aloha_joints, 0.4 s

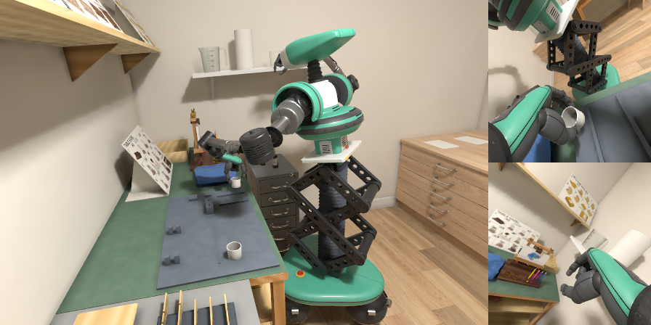R joints -10 86 78 136 104 -71 28, 363 -223 1244, 45 22 -86, 78 37 50, 9, tips 15 29 125, 15 64 126, 7 43 74, -10 40 66, -22 39 60. L joints -22 76 20 118 -70 90 80, 294 325 825, 1 0 -100, 52 85 0, 36, tips 15 -20 124, 24 -72 125, 6 -72 126, -10 -40 60, -21 -39 55. Torso joints 211. Base. Camera -416 1211 1315, 56 -75 -34, -82 -57 -8
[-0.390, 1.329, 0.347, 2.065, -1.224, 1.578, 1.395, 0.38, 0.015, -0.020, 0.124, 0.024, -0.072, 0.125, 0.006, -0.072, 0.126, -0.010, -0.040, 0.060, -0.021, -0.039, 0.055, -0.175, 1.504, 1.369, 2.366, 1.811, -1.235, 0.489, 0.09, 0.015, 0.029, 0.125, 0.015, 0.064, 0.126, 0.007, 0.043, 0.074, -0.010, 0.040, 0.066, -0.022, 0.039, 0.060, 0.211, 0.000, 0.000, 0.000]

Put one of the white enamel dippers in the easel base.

[-0.389, 1.313, 0.407, 2.087, -1.205, 1.632, 1.433, 0.23, 0.016, -0.028, 0.123, 0.023, -0.069, 0.125, 0.006, -0.068, 0.125, -0.010, -0.041, 0.058, -0.020, -0.040, 0.053, -0.175, 1.504, 1.369, 2.366, 1.811, -1.236, 0.489, 0.09, 0.015, 0.029, 0.125, 0.015, 0.064, 0.126, 0.007, 0.043, 0.074, -0.011, 0.040, 0.066, -0.021, 0.038, 0.060, 0.211, 0.000, 0.000, 0.000]
